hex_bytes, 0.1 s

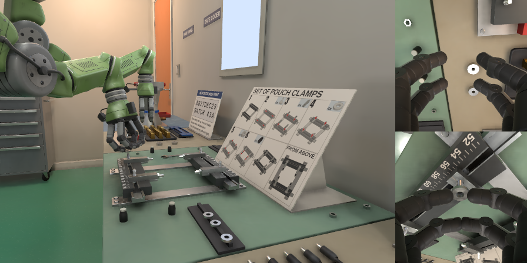R -193 195 760, 28 95 -13, 43 0 90, 14, tips 18 -15 131, 18 14 131, -18 6 130, -18 -6 130. L -217 144 1116, 0 100 -1, -25 1 97, 33, tips 18 25 147, 18 -24 147, -18 -24 146, -18 25 147. Base. Camera 273, 0 18 98, 100 -1 0

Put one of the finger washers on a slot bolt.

7F3801813800800800FFF800800800800800800800800800800800800800800800800800800BAE800800800800800800800800800800800800800800800
